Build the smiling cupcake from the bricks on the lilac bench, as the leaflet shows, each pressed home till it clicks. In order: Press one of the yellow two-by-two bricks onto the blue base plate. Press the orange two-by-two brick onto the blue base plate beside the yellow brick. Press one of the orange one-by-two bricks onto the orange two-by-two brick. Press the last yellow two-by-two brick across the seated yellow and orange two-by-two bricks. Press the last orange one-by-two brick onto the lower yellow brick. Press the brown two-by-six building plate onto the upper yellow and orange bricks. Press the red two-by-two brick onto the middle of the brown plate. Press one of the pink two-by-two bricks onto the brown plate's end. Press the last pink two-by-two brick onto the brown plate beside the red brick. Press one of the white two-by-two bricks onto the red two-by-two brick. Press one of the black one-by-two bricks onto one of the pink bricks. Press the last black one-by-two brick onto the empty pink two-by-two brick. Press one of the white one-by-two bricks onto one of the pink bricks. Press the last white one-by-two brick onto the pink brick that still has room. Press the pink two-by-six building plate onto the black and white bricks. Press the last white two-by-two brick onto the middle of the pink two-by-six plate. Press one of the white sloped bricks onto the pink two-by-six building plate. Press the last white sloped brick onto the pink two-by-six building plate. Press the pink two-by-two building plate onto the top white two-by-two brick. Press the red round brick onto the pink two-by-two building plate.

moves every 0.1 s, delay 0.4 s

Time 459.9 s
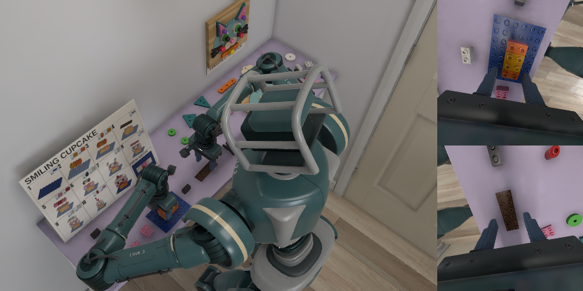C554 R491822465500600500421500561050e545752515 L455820418500600500577500436047e426767348

L475506463500539500500
L475510463500539499500
L475513463500539500500
L475514464500539500500
L475514464500539500500
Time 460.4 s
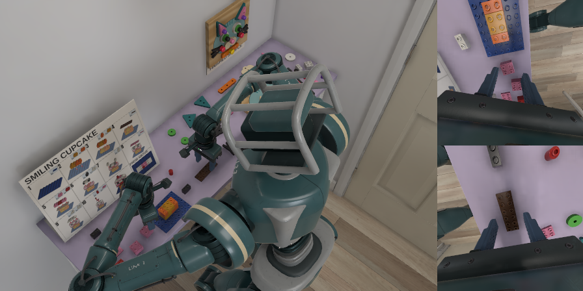C554 R491822465500600500421500561050e545752515 L446812405500600500544500410044e428757330

L476512465500537500500
L481509471500528500500
L487505481500519500500
L493502491500510500500
hold
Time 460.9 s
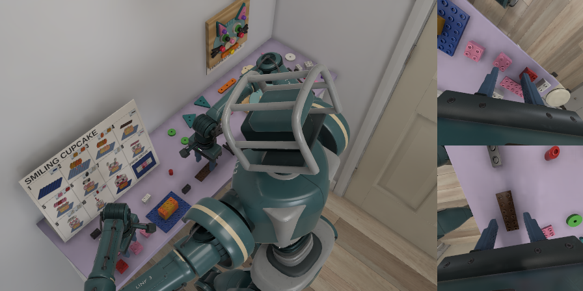C554 R491822465500600500421500561050e545752515 L432819383500600500467500406044e438749310

hold
L500500500
R500502500
R502512499
R503522498
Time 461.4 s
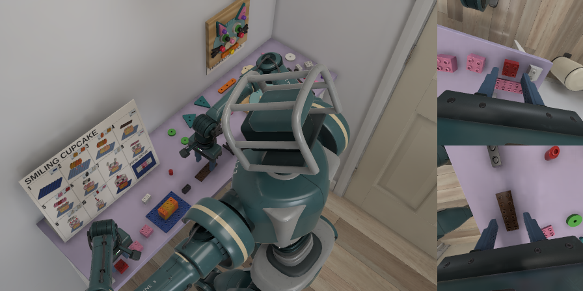C554 R491822465500600500421500561050e545752515 L426821374500600500439500421044e443745304

R502522499
R501515500500500500460
R500507500500500500460
R500502500500500500460
R500500500500500500460
hold
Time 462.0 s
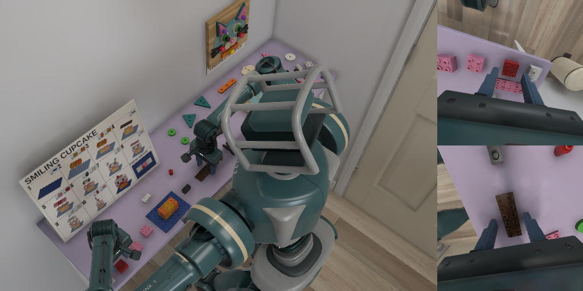C554 R492829465500600500421500561050e545756514 L426821374500600500440500420044e443745304

hold
R499498500
R498490499
R496480495
R488470483
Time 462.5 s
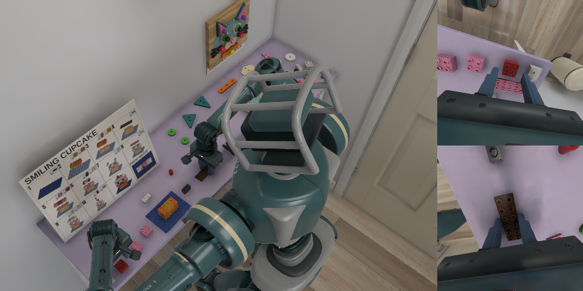C554 R492831465500600500421500561031e545757514 L426821374500600500440500420044e443745304

R479464472
R472469462
R468479457500501500500
R465489454
R464496453500501501500
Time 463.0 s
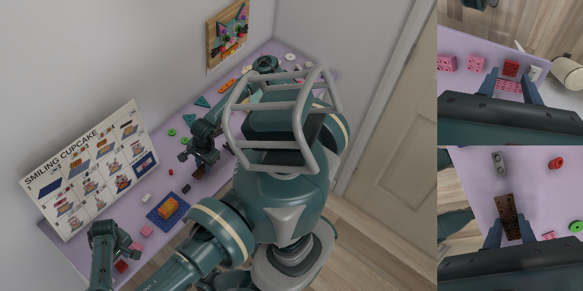C554 R488821460500600500421500561031e541753513 L426821374500600500440500420044e443745304

R465502453500501501500
R467506455
R475510466499501500500
R484512479
R492508491
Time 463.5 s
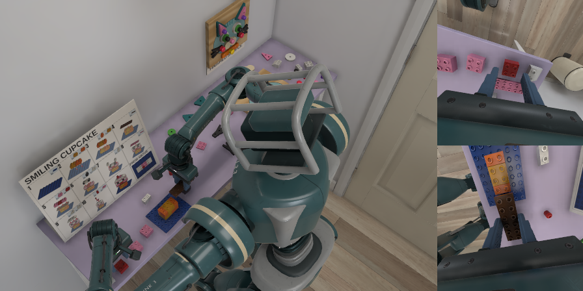C554 R470813436500600500422500562031e518751497 L426821374500600500440500420044e443745304

R497503498500500501500
hold
hold
R500503500
R500505500
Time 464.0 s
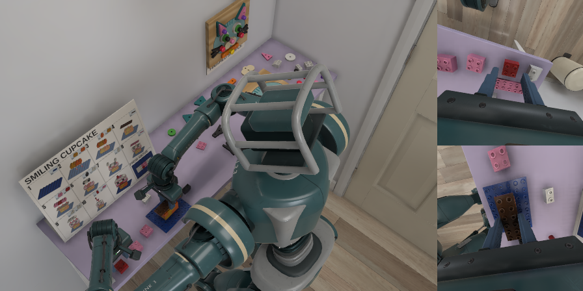C554 R460817423500600500423501563031e507754481 L426821374500600500440500420044e443745304

R500506500
R500505500
R501506500
R501509500
R501513500500500499500
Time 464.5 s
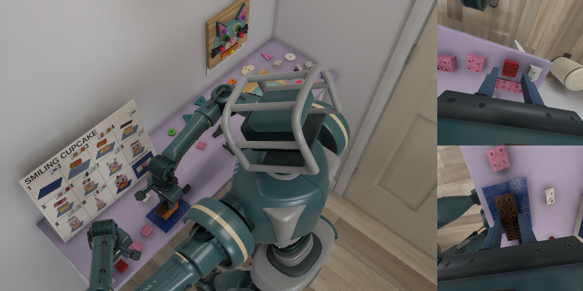C554 R460819423500600500423500563031e507754481 L426821374500600500440500420044e443745304

R501516500
hold
hold
hold
R501507500 L499510500500501500500
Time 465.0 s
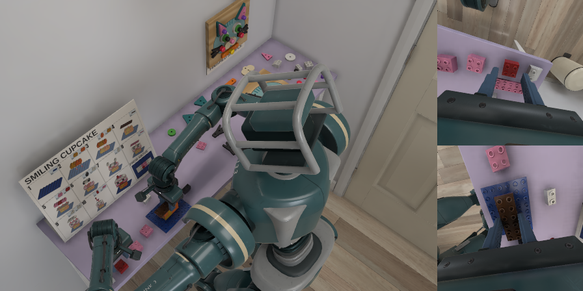C554 R460820423500600500423500563031e507755481 L426821374500600500440500420044e443744304

R501502500500500499517 L499518500500502500500
R501501500 L500518500
L501512500
R500499500 L501506499
L500503500500500500460
R500498500 L499501500500500500460
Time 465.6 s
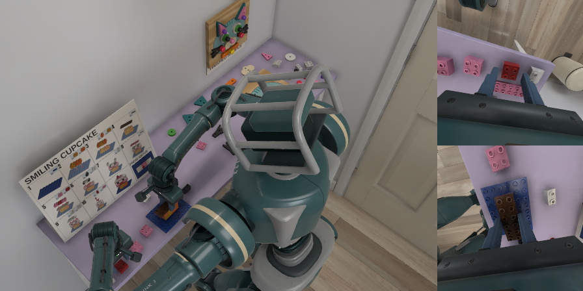C554 R460820423500600500423500563031e507755481 L426824374500600500439500421044e442746305

R501496501 L499500500500500500462
R505489506500502500500 L500500500
R510483513499505501500
R521481527498509502500
R532481540497513502497 L500499500
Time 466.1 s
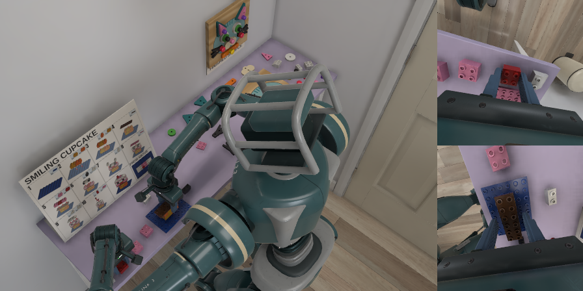C554 R460820423501600500423501563048e507755480 L426829374500600500438500421034e441747306

R538485547497516503500 L500495500
R539488548497517503500 L500491501
R539491549497518503500 L503485504500497500500
R538493549498518504500 L507480509500492500500
R539495549498518504500e567494531 L514476521500482500500
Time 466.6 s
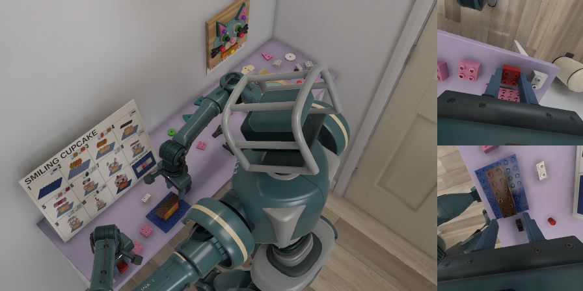C554 R469812434498600497431500573048e516751494 L426829374500600500438500421030e441747306

R539496550498518504500e573493525 L522475532500472500500
R539496550498518504500 L526479539500465500500
R539497550499518504500 L528484540500462500500e477515536
R539498550500518504500 L528488540499461500500e476516542
R538498550500519504500 L528491541500461500500e478516547
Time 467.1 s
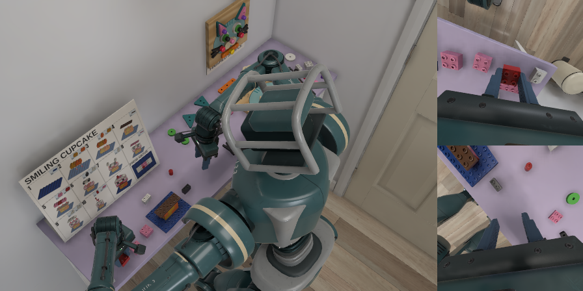C554 R490807460488599494458500591045e548749517 L429820379500600500450500414030e441746307

R539499551500519505500 L528494541500461500500
R539499551500518505500 L528497540500461500500
R539500551500518505500 L528500541500461500500
R539500551501519505500 L528503539500463500500
R540501551502519504500 L522507531500472500500
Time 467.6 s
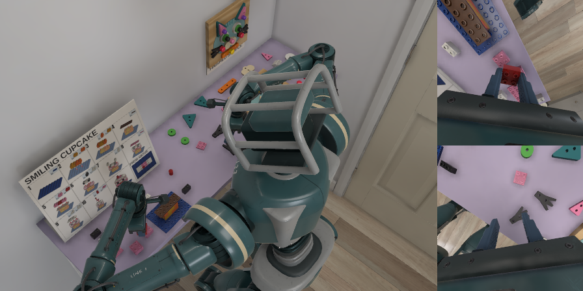C554 R510805487478598498491500600045e590746520 L444811400500600500515500401030e429755327

R540501551502519504500 L514509520501482500500
R540501551502519505500 L506506509501491500500
R540502551502518505500 L502502503
R540502551503518504500e519497480 L500500500500499500500
R540503551503519504500e515501484
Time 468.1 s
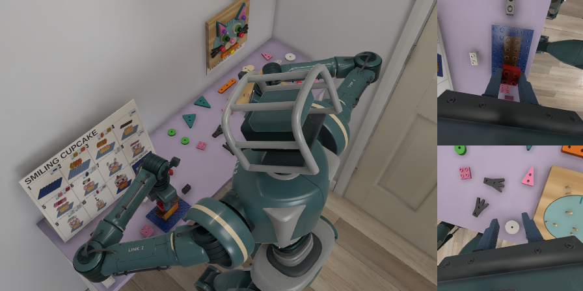C554 R531805514470595508526500597045e622743505 L458812421500600499572499431030e424765354

R540503551503519504500
R540504551504518504500
R540506551504518503500 L500501500
R540506551504518503500
R541506551504518503500
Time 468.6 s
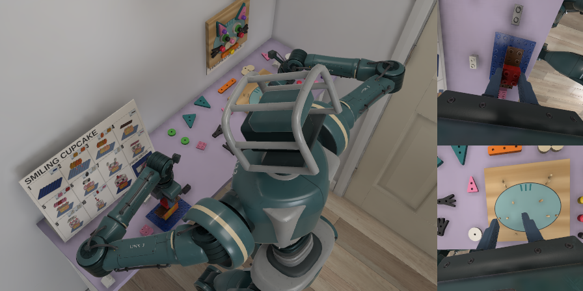C554 R553806542467592523557501582045e635741493 L459813423500600500578500437030e425766357

R541507550505518503500
R540510550505518502500e492506512
R540512550504517502500
R539514549504516502500
R537518545504515501500
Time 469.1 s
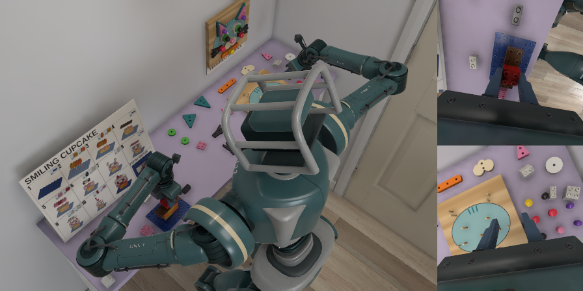C554 R575809570471587539581501558045e636740492 L459813423500600500578500437030e425766357

R527520533503511500500
R515519520502507500500
R506512509
R501505503
hold
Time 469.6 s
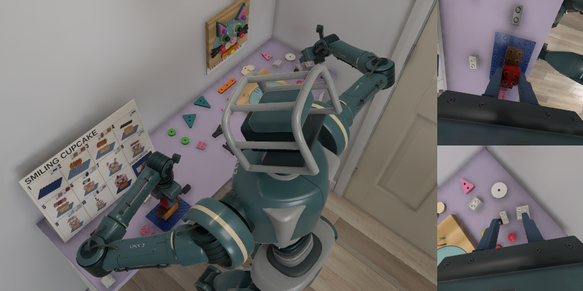C554 R596816596482583553595501531045e628743500 L459813423500600500578500437030e425766357

hold
L500503500
L500505500
L500505500
L500505500
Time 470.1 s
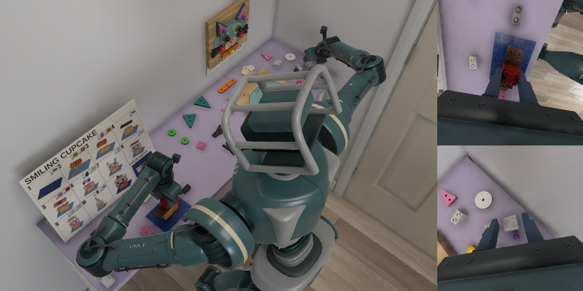C554 R601821601486582555597500525045e623745504 L459813423500600500578500437030e425766357

L500507500
L500511499499500500500
hold
L500509499
hold
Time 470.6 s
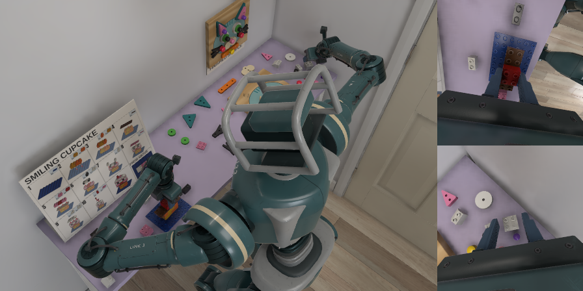C554 R600821601486582555597500525045e623745504 L459815423500600500578500437030e425767356

hold
L500505499
L500501499499500500520
hold
L501500500
hold
L499498500
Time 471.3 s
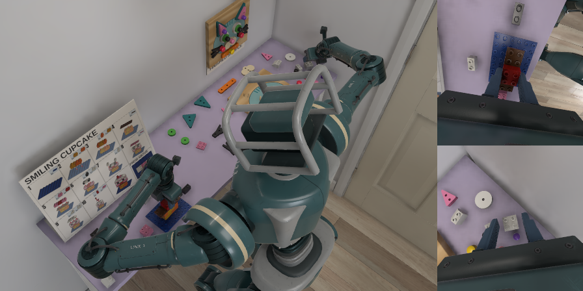C554 R600821601486582555597500525045e623745504 L459816423500600500578500437031e425768356

L496492496
L491486491500499500500
L480487478500497500500
L470493467500496500500
L467508463500495500500
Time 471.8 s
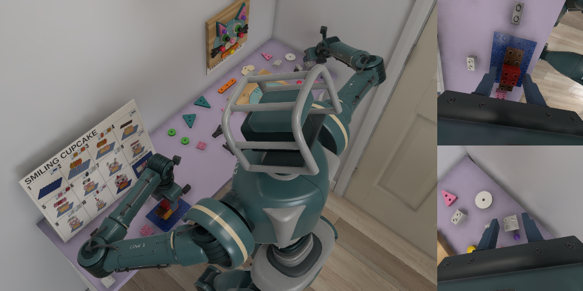C554 R600821601486582555597500525045e623745504 L460816423500600499578500437050e425768357

L470520467500496500500
L481525478500497500500
L491522489
L497513497
hold
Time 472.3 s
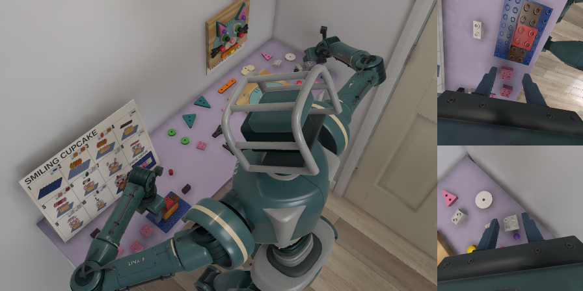C554 R600821601486582555597500525045e623745504 L446814409500600500582500442050e426762339

L500500500
hold
L500501500
L500510500500501500500
L501518500
L501518500500501500500
L500513501e500501502
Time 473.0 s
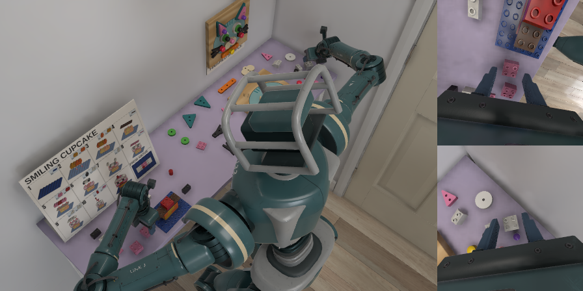C554 R600821601486582555597500525045e623745504 L442821404500600500583500444050e429762330

L500507500
hold
hold
L500500500500500500460
L500500500500500500460
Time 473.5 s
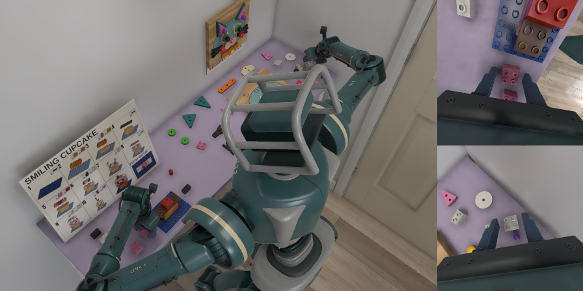C554 R600821601486582555597500525045e623744504 L443828404500600500582500443050e429764331

L500500500500500500460
L500500500500500500462
hold
hold
L500499500
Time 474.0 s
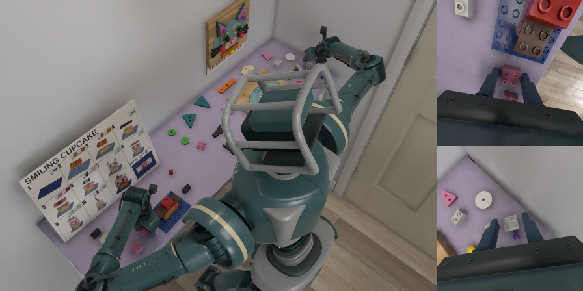C554 R600821601486582555597500525045e623744505 L443829404500600500582500443038e429763331

L501491501
L502481503
L507467508500501500500
L512458514500502500500
L519458521500503500500
L523466526500504500500
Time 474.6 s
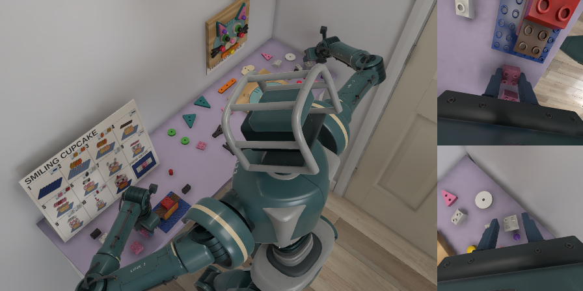C554 R600821601486582555597500525045e623744505 L443828404500600500582500443031e429763331

L520485522500504500500
L513501514
L507506506500501499500
L502503502
hold
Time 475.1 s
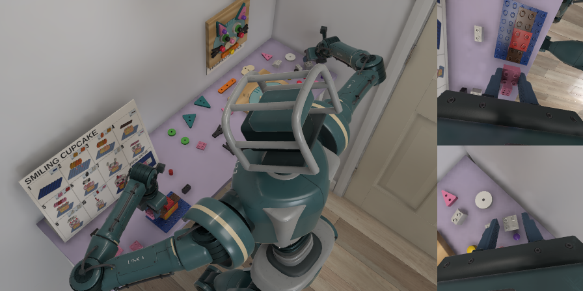C554 R600821601486582555597500525045e623744505 L450808413500600500579500439031e425761342

hold
L500506500
L500513500
L501515501
L501513502
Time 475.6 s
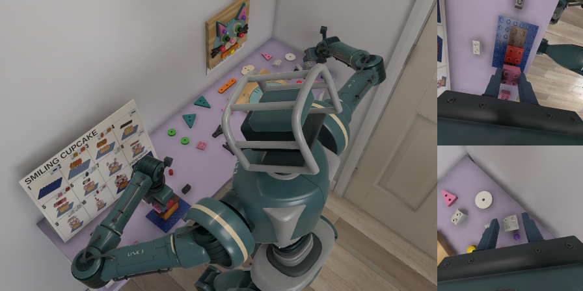C554 R600821601486582555597500525045e623744505 L454809417500600500578500437031e424762348

L501509501
L500506500
L500508500
L500512499499500500500
L500509499
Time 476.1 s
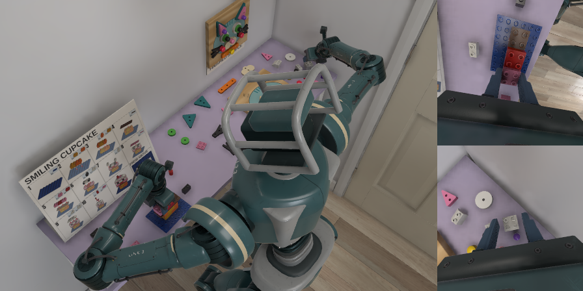C554 R600821601486582555597500525045e623744505 L454815417500600500578500437031e425765348

hold
hold
hold
L500505499
L500501499499500499520
L500500500
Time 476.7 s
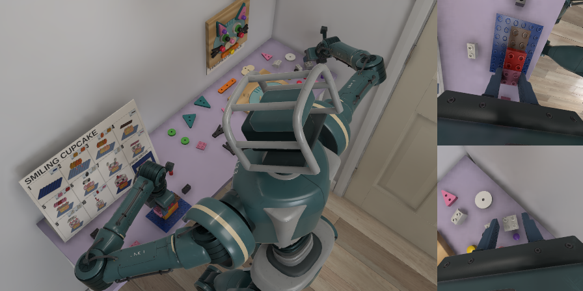C554 R601821601486582555597500525045e623744505 L454816417500600500578500437031e425766348

L500500500500500500500
hold
L499498498
L495491494
L490485486500501500500
L479487469500502500500
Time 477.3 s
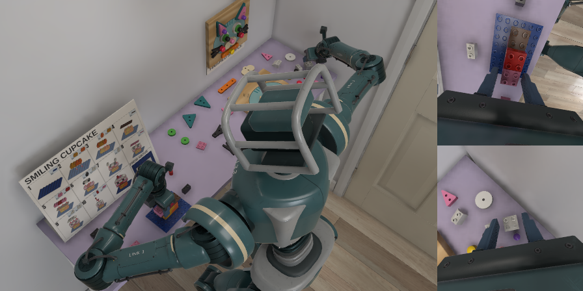C554 R600821601486582555597500525045e623744505 L454816417501600500578499437050e425766348

L469494455500502500500
L466507449500502500500
L468517452500503500500
L478523467
L489524483
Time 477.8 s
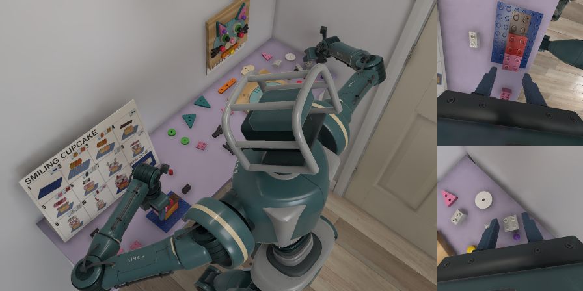C554 R600821601486582555597500525045e623744504 L451812413500600500577500436051e426761339

L496516494
hold
hold
L500500501
L500502501
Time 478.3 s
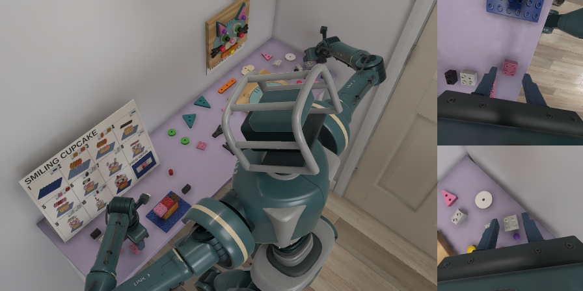C554 R600821601486582555597500525045e623744504 L436819390500600500575500433051e435753316

L500510501500502500500
L500517500500504500500
L500518500
L501513500500501500460
L501507500500500500460
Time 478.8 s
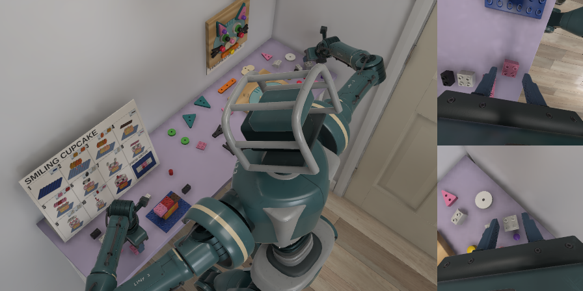C554 R600821601486582555597500525045e623744505 L436822390500600500574500433051e435754316

L500502500500500500460
L500500500501500500462
hold
L500500500
L500498501
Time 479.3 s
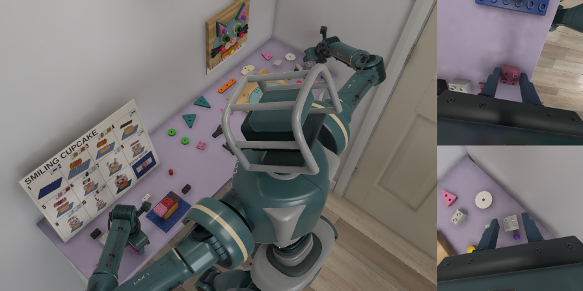C554 R600821601486582555597500525045e623744505 L436829390500600500572500431034e434756317

L500489502
L502477504
L508463511499499500500e493492509
L515454521
L522457532500498500500
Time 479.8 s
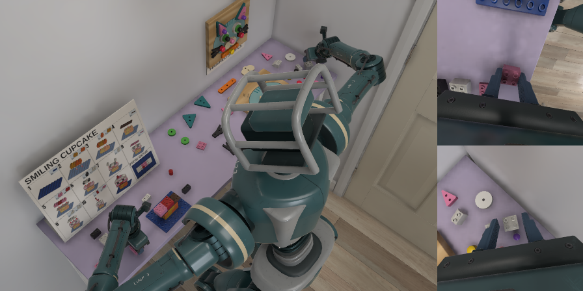C554 R600821601486582555597500525045e623744505 L436828390500600500572500431031e435756316

L529467540500497500500
L533480546500497500500
L535490549500497500500
L536500549500497500500
L534507547500497500500
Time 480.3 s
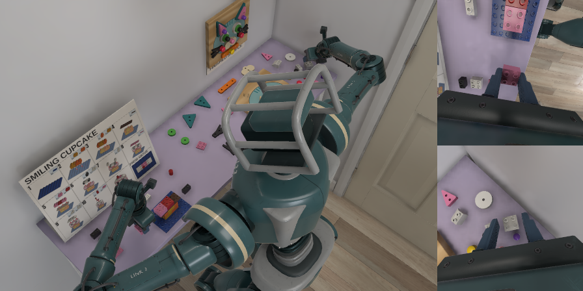C554 R600821601486582555597500525045e623744504 L444808401500600500574500433031e430754324

L526511536
L517512523501499500500
R500500500501500500500 L508508511
R500500500 L503503503
hold
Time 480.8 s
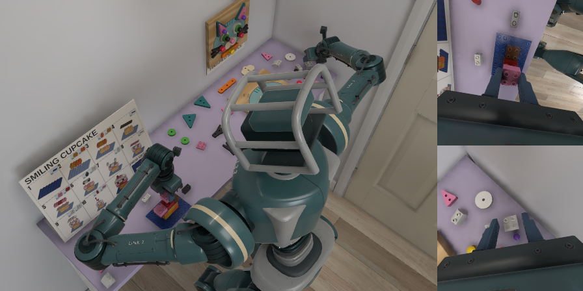C554 R600821601486582555597500525045e623744504 L462806426500600499577500437031e424763360

hold
L500507499
L500513499
L499515498
L498513498
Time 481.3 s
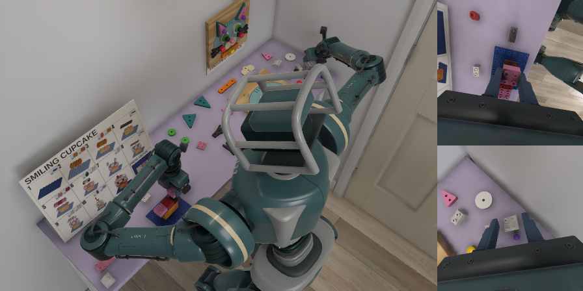C554 R600821601486582556597500525045e623744504 L465809430500600500578500437031e425766367

L499509499
L500506500
L500508500
L500511500499500500500
L500510500
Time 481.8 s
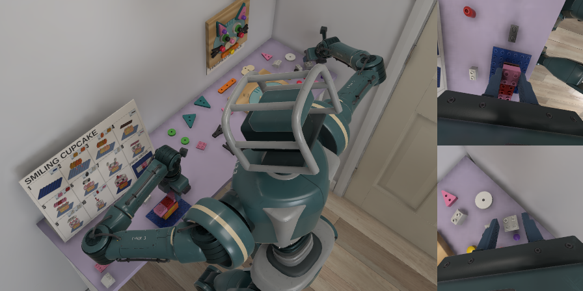C554 R600821601486582556597500525045e623744504 L465814430500600500578500437031e426768366

hold
hold
hold
R498505497500499500500 L500505500e499498500
R497511495500498500500 L500501500500500500520
R498513496
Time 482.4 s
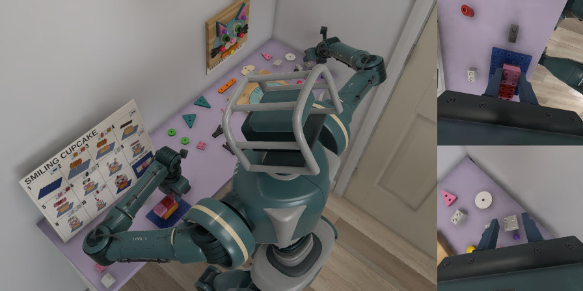C554 R601821601486582556597500525045e623744504 L465816430500600500578500437031e426769365

R499512498 L500500500
R500510500
R500509500
R500506500 L500498500
R500503500500499500460 L499495500500499500500
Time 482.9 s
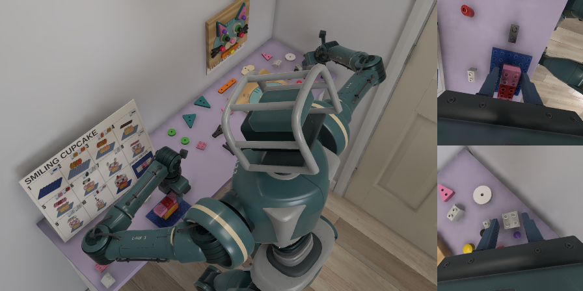C554 R600826600485582556597500526045e623745505 L465816430500600500578500437046e426768366

R500501500500499500460 L496487498500497500500
R500500500500500500460 L489478495500493500500
R500500500500500500466 L473476488500481500500
L457481481499469500500
L449491478500463500500
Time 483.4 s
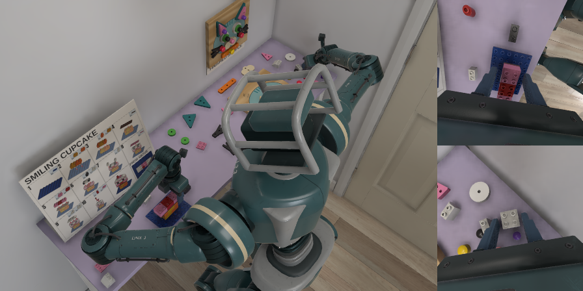C554 R600829600484582556596500527039e621746506 L464815429500600500578500438050e426768366

R500499500 L447501477500461500500
R500495500 L448509477500461500500
R499491499 L448513477500461500500
R496485496500499500500 L448516477500461501500
R492478492500497500500 L449518477500461501500
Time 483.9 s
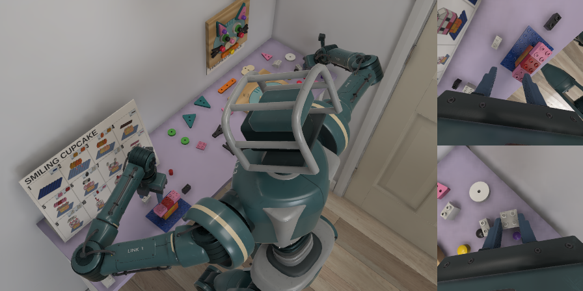C554 R600829600484582556596500527030e621746506 L448806422500600500597500474050e424762352

R480472480499491500500 L449520477500462501500
R469470468500485500500e524493477 L451521478500464501500
R462472460500481500500e524496475 L461519482500473501500e502499494
R459475457500480500500 L474516488500482500500
R458479456500479500500 L487508495500491501500
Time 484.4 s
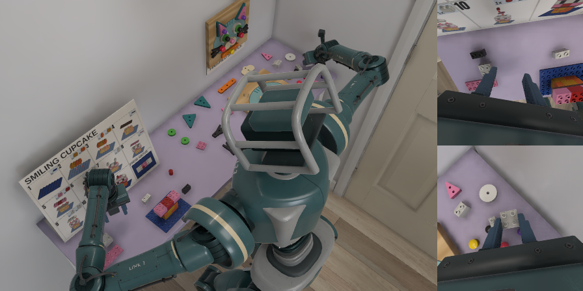C554 R597821597483582555595500530030e625744503 L417814408501600500585499552050e427760335

R458482454499478500500
R457484454499477500500
R457486453499477500500e506501492
R456489452499477501500e503503496
R456492452499477501500e500503500 L500500500
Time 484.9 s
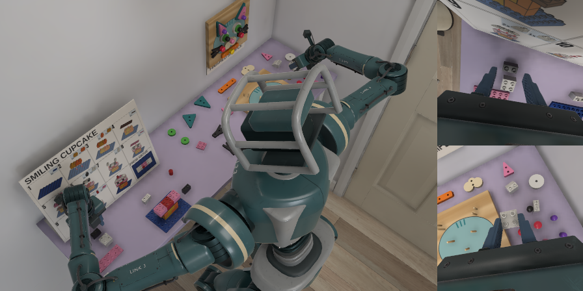C554 R577807575465582546579499561030e636741491 L402821401500600500560500580050e428760331

R456496452500476500500
R456499452500476500500
R457504452499477500500
R459510452499478500500
R461519455500479500500
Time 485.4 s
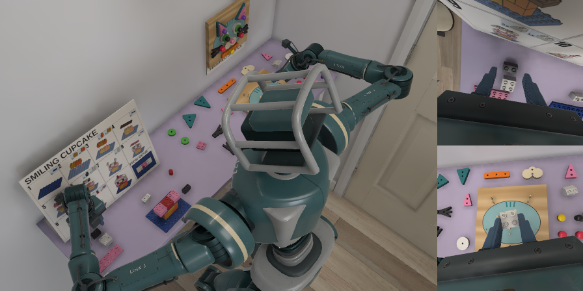C554 R554801550449582527547500588030e639741488 L402821401499600500560500580050e428760331

R463527458500481500500
R470538465500485500500
R477545474500489501500
R487541485499494501500
R495531493500497500500
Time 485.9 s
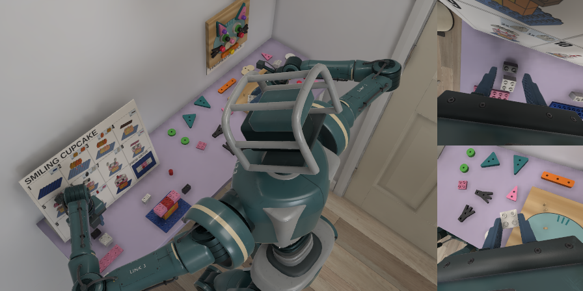C554 R532806524443582504507500600030e632741496 L402821401499600500561500580050e428760331

R499520498
R500512500500500500500
R501507501
R500503500500500500515
hold
